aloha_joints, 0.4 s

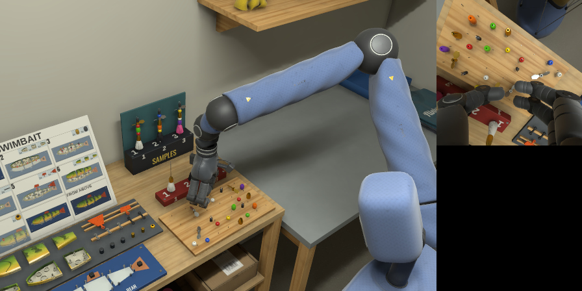R joints 138 13 -118 108 -60 38 61, 657 57 961, 1 0 -100, -55 83 -1, 16, tips 0 -20 159, 15 18 160, -15 18 160. Torso joints 440. Base. Camera -211 671 1937, 65 -49 -59, -57 -82 5
[2.401, 0.218, -2.060, 1.889, -1.047, 0.671, 1.064, 0.10, 0.000, -0.020, 0.159, 0.015, 0.018, 0.160, -0.015, 0.018, 0.160, 0.440, 0.000, 0.000, 0.000]

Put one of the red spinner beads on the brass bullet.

[2.390, 0.262, -2.034, 2.063, -0.995, 0.590, 1.037, 0.10, 0.000, -0.020, 0.159, 0.015, 0.018, 0.160, -0.015, 0.018, 0.161, 0.440, 0.000, 0.000, 0.000]
